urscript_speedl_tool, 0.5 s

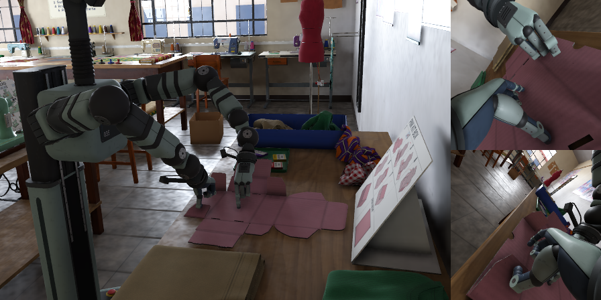R -87 561 1276, 5 99 12, 35 -13 93, 30, tips 12 10 91, 13 68 91, 5 37 63, -8 34 56. L 28 567 1303, 1 100 -1, 19 1 98, 62, tips 12 12 102, 13 -90 104, 5 -36 63, -9 -34 56. Base. Camera 577, -1 29 96, 100 4 0

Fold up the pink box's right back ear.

speedl(in_tool([-0.109, -0.044, -0.106, -0.02, -0.02, 0.11]), a=5) # right
rq_move(160) # right
set_thumb([0.000, 0.003, 0.001]) # right
set_index([0.000, 0.000, 0.000]) # right
set_middle([0.000, 0.000, 0.000]) # right
set_ring([0.000, 0.000, 0.000]) # right
speedl(in_tool([0.000, 0.000, 0.000, 0.00, 0.00, 0.00]), a=5) # left
rq_move(107) # left
set_thumb([0.002, -0.003, -0.002]) # left
set_index([0.000, 0.000, 0.000]) # left
set_middle([0.000, 0.000, 0.000]) # left
set_ring([0.000, 0.000, 0.000]) # left
set_base([0.000, 0.000, 0.000])
